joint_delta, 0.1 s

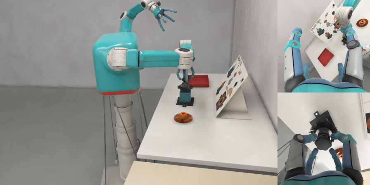R joints 85 15 -71 83 -96 91 -7, 418 37 170, -1 1 -100, -1 -100 -1, 49, tips 0 -31 123, 32 0 123, 0 32 123, -31 0 123. L joints 23 109 26 130 -62 60 -58, 351 262 510, 66 -46 -59, -50 -86 11, 126, tips 0 73 123, 73 0 123, 0 -73 123, -73 0 123. Torso joints 478. Base. Camera 145 -1443 709, -2 92 -38, 100 -1 -8

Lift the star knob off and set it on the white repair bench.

R492498510501493507769499t500500500i500500500m500500500r500500500 L501500500499501501499500
